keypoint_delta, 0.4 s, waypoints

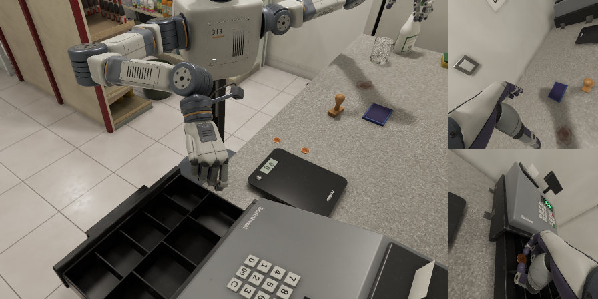R -18 511 459, -7 98 -20, 41 -15 -90, 10, tips 18 29 107, 18 63 108, 6 45 64, -10 43 57, -22 41 52. L 575 332 1042, 0 100 0, -39 0 92, 96, tips 15 12 123, 21 -106 124, 4 -106 125, -13 -107 122, -28 -104 102. Base. Camera 626, 1 67 75, 100 -2 0

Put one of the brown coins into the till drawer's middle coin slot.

R387512424501496481489497498t500503498i501496498m500500500r500500500l500500500 L500500500 B500500500
